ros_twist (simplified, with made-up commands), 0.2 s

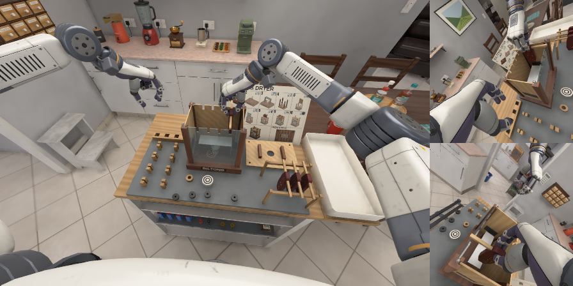R 607 -1 313, 0 0 -100, 0 100 0, 11, tips 15 33 124, 24 59 125, 7 59 125, -10 42 56, -22 42 50. L 569 277 368, 0 0 -100, -77 64 0, 39, tips 15 -20 124, 23 -73 126, 6 -73 125, -10 -40 66, -22 -39 59. Base. Head 6 50. Camera 127 8 691, 64 7 -76, 11 -99 0

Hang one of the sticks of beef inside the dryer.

right_twist: {linear: {x: 0.002, y: 0.002, z: -0.005}, angular: {x: 0.00, y: 0.00, z: 0.00}}
right_gripper: {position: 0.000}
right_thumb: {thumb_x: 0.000, thumb_y: 0.000, thumb_z: 0.000}
right_index: {index_x: 0.000, index_y: 0.000, index_z: 0.000}
right_middle: {middle_x: 0.000, middle_y: 0.000, middle_z: 0.000}
right_ring: {ring_x: 0.000, ring_y: 0.000, ring_z: 0.000}
right_little: {little_x: 0.000, little_y: 0.000, little_z: 0.000}
left_twist: {linear: {x: 0.000, y: 0.000, z: 0.000}, angular: {x: 0.00, y: 0.00, z: 0.00}}
left_gripper: {position: 0.039}
left_thumb: {thumb_x: 0.000, thumb_y: 0.000, thumb_z: 0.000}
left_index: {index_x: 0.000, index_y: 0.000, index_z: 0.000}
left_middle: {middle_x: 0.000, middle_y: 0.000, middle_z: 0.000}
left_ring: {ring_x: 0.000, ring_y: 0.000, ring_z: 0.000}
left_little: {little_x: 0.000, little_y: 0.000, little_z: 0.000}
cmd_vel: {linear: {x: 0.000, y: 0.000}, angular: {z: 0.00}}
head: {pan: 0.00, tilt: 0.00}
